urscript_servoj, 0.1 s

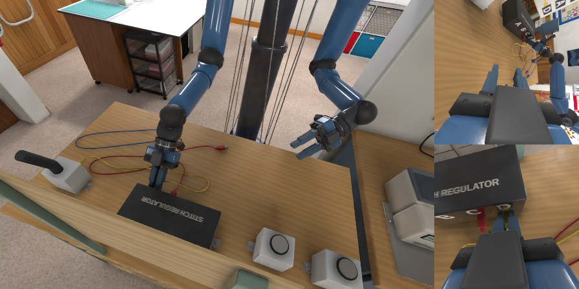R joints 10 14 78 1 -46 -2, 670 -313 53, 70 -11 -70, -15 -99 0, 12. L joints 11 -6 107 58 -77 -16, 497 110 139, 47 -75 -46, -30 -63 72, 36. Torso joints 795. Base. Camera 940 -109 632, -64 -6 -77, -17 98 6
servoj([0.1686, 0.2435, 1.3550, 0.0196, -0.8091, -0.0282]) # right
rq_move(223) # right
servoj([0.1916, -0.0976, 1.8654, 1.0138, -1.3440, -0.2766]) # left
rq_move(158) # left
set_torso([0.795])
set_base([0.000, 0.000, 0.0000])

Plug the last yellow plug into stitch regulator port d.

servoj([0.1700, 0.2356, 1.3594, 0.0195, -0.7799, -0.0294]) # right
rq_move(255) # right
servoj([0.1908, -0.0956, 1.8626, 1.0134, -1.3433, -0.2763]) # left
set_base([0.000, 0.000, 0.0006])
